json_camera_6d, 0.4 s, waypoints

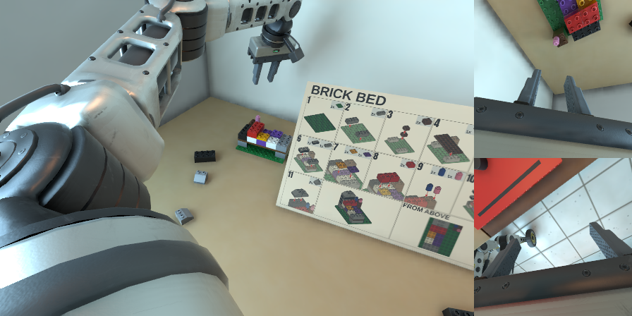R 583 424 -59, 0 76 65, 58 53 -62, 110. L 77 -236 686, -12 51 85, -93 24 -28, 38. Base. Head 54 40. Camera 469, 0 -76 -65
{"right": {"position": [0.583, 0.424, -0.059], "rotation": [0.813, -0.377, 0.443, 0.582, 0.527, -0.620], "gripper": 0.110}, "left": {"position": [0.077, -0.236, 0.686], "rotation": [0.344, 0.828, -0.442, -0.931, 0.238, -0.277], "gripper": 0.038}, "base": [0.000, 0.000, 0.000], "head": [0.951, 0.705]}

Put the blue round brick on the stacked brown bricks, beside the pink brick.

{"right": {"position": [0.583, 0.424, -0.059], "rotation": [0.813, -0.377, 0.443, 0.582, 0.527, -0.619], "gripper": 0.110}, "left": {"position": [0.104, -0.255, 0.577], "rotation": [0.411, 0.751, -0.517, -0.906, 0.274, -0.322], "gripper": 0.038}, "base": [0.000, 0.000, 0.000], "head": [0.950, 0.705]}
